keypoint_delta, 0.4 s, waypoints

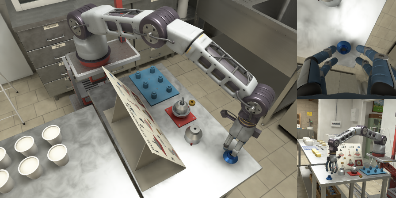R 327 721 405, 3 100 -2, 68 0 73, 49, tips 19 -32 146, 18 32 146, -18 33 147, -18 -33 147. Base. Camera 1657, 0 75 66, 100 1 0

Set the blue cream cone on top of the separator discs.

R511514475508500499497500497t500501500i500500500m500500499r500500500 B500500500
